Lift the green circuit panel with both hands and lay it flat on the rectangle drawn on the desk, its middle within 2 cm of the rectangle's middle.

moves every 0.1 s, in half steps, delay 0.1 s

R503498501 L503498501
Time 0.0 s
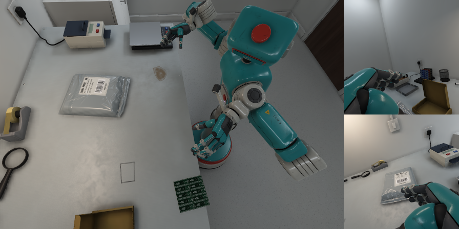C562 R503604376467543416413522545064t510492581i514569582m503570583r492570580l481569568e530615439 L517594284420557483512544589063t510508581i514431582m503430583r492430580l481431568e585603275

R503492501 L503492501
R504480502e492492491 L506478501e501478502
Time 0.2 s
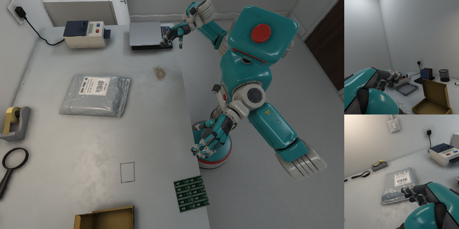C562 R503603376467543416413522545064t510492581i514569582m503570583r492570580l481569568e530615439 L517593284420557483512544589063t510508581i514431582m503430583r492430580l481431568e585603275

R504466502e491482489 L506466501e503462501
R503460501e495474492 L503462501e503454501
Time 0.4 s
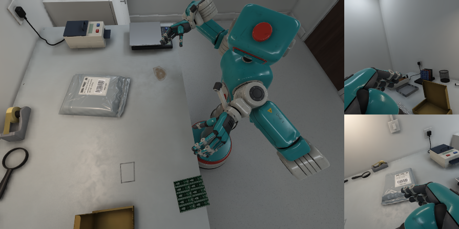C562 R503598376467543416413522545064t510492581i514569582m503570583r492570580l481569568e529613438 L518589284420557483512544589063t510508581i514431582m503430583r492430580l481431568e585599275

R503470501e496478493 L501470502e501462502
R501486502e497494495 L501484502e498478501
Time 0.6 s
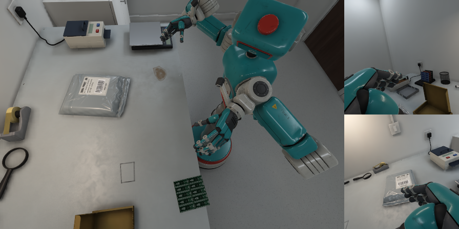C562 R503596376467543416413522545064t510492581i514569582m503570583r492570580l481569568e529610437 L517586284420557483512544589063t510508581i514431582m503430583r492430580l481431568e586595275

L501496502e498492501
hold
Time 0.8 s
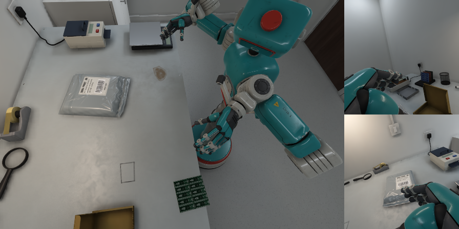C562 R503596376467543416413522545064t510492581i514569582m503570583r492570580l481569568e529610437 L517586284420557483512544589063t510508581i514431582m503430583r492430580l481431568e585594275

R501498502 L503498501
hold
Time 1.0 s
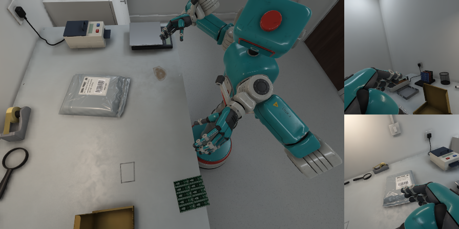C562 R503596376467543416413522545064t510492581i514569582m503570583r492570580l481569568e528610437 L517586284420557483512544589063t510508581i514431582m503430583r492430580l481431568e585594275

hold
R503498501 Lt509494502i500496498m500498500
Lt530477499i501488494m500491498r500496499l500499499
Lt540457488i503482489m500483495r499489496l498497498
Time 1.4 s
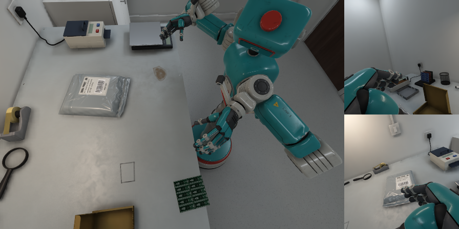C562 R503596376467543416413522545064t510492581i514569582m503570583r492570580l481569568e528610437 L517586284420557483512544589063t514505582i514430582m503429583r492430580l481431568e586594275

Lt529442474i503479485m500476490r497479488l495493495
Lt503443468m500478487l493487489
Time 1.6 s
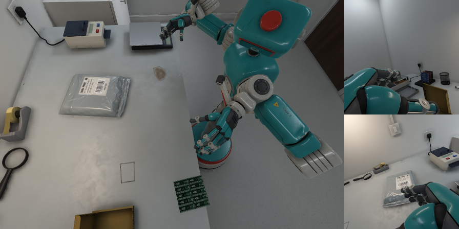C562 R503596376467543416413522545064t510492581i514569582m503570583r492570580l481569568e528610437 L517586284420557483512544589053t545481577i515419576m503418580r491423578l481431567e586594275

Lt488461477m500488491l494491492
Lt488482489i501496496r499496496
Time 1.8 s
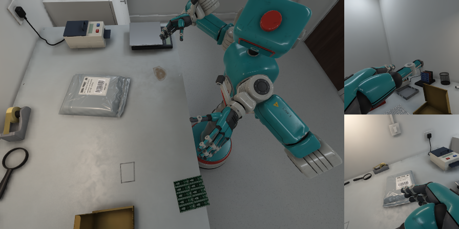C562 R503596376467543416413522545064t510492581i514569582m503570583r492570580l481569568e528610437 L517586284420557483512544589023t546439553i517409568m503402570r489409569l475421559e586594275

Lt492495499i501500500m500504503r500499499
Lt495503505i501507506m500527514r501515509l500504503
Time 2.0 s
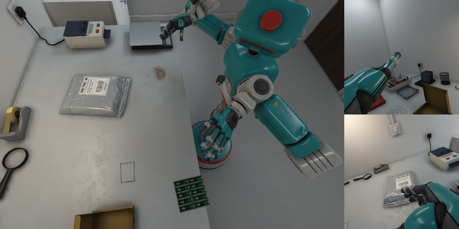C562 R503596376467543416413522545064t510492581i514569582m503570583r492570580l481569568e528610437 L517586284420557483512544589019t540434550i517408567m503403570r489408568l474421559e586594275

Lt492508510i502510508m501561503r503546510l503527511
Lt487512510i502513509m501566473r504565487l509550499
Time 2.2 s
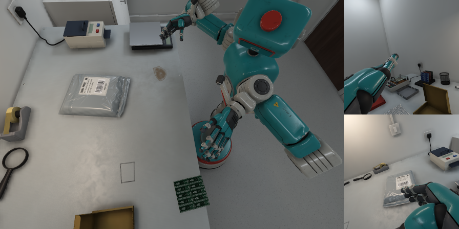C562 R503596376467543416413522545064t510492581i514569582m503570583r492570580l481569568e528610437 L517586284420557483512544589011t537435553i518412571m503416579r489415573l474423561e586594275

Lt487510507m501545460r504552465l510549477
Lt489506503i500507504r502525464l505530469
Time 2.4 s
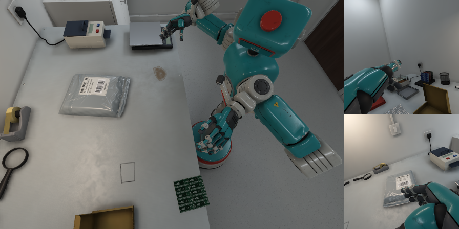C562 R503596376467543416413522545064t510492581i514569582m503570583r492570580l481569568e528610437 L517586284420557483512544589000t530442561i519419576m503469565r492464571l482457567e586594275

Lt495504501i500507503l503508476
Lm500500496r500500494l503500492
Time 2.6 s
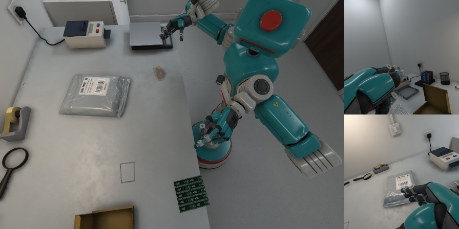C562 R503596376467543416413522545064t510492581i514569582m503570583r492570580l481569568e528610437 L517586284420557483512544589000t523446562i519423578m504474544r493476545l484476542e586594275

Lr500500496l501499497
Rm500497500 Lt500502500l501500498
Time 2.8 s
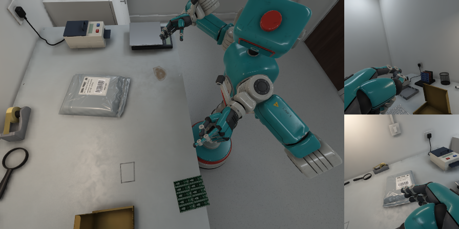C562 R503596376467543416413522545064t510492581i514569582m503570583r492570580l481569568e528610437 L517586284420557483512544589000t522447562i519427580m504474543r493476542l485476538e586594275

Ri498500500m500481497r500488501l500496502 Lr500499497
Rt500500499i497500499m501464484r500468493l502478504 Ll500500499
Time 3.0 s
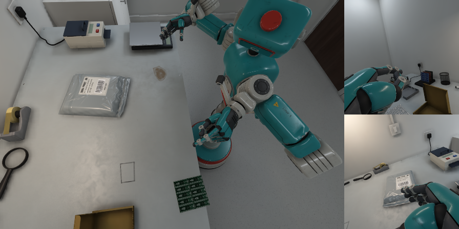C562 R503596376467543416413522545064t510492581i514569582m503568583r492570580l481569568e528610437 L517586284420557483512544589000t522448562i519428580m504474542r494476540l486475537e586594275

Rt500500498i496500498m501465472r501458474l504461493
Ri498500498m500478470r502469466l505462474
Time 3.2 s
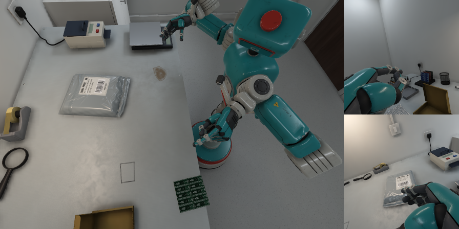C562 R503596376467543416413522545053t510493581i512568582m504543575r491549579l482556572e528610437 L517586284420557483512544589000t522449562i519428580m504474542r494475539l486475536e586594275

Rm500492481r502486472l504478469
Rm500498494l502494479
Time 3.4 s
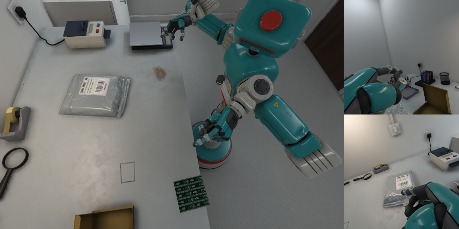C562 R503596376467543416413522545046t510493580i510568582m503530554r493527553l486527555e528610437 L517586284420557483512544589000t522449562i519428580m504474542r493475539l485475536e586594275

Rm501499497r500500496l500500491
R503500501501498502500t500501499i499498498r500501497l500501497 L501500502
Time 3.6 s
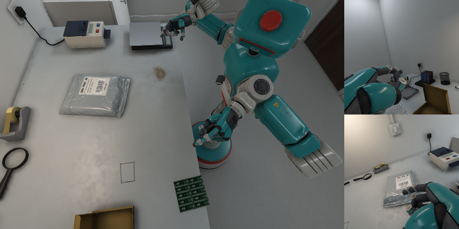C562 R503596376467543416413522545047t510493579i510569580m504529551r494526546l486525541e528610437 L517586284420557483512544589000t522449562i519428580m504474542r493475539l485475536e586594275

R503506493507490507500t500508496i499489493 L493508497495506496500
R504512483514480515500t500512493i500489493 L484520494492512491500
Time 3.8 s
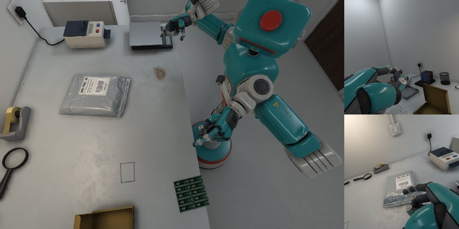C562 R503596376468544416413521544045t510493579i510567580m504529549r494526545l486526540e528611437 L517586284420557483513544589000t522449562i519428580m504474542r493475539l485475536e585595275

R503518475519474519500t500511493i500490494 L479528490491516487500
R504522469522474519500t500509496i501491498 L479534485491516487500
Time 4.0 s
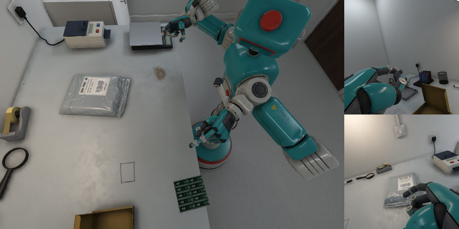C562 R503598373472547416408513537032t510502575i510558574m504529549r494527544l486526540e528612436 L515589283421560485519546587000t522449562i519428580m504474542r493475539l485475536e584598273

R505526463522474519500t501510498i501489499 L481540481490516488500
R506530461520474520500t500506500i500498500 L483544477490516488500
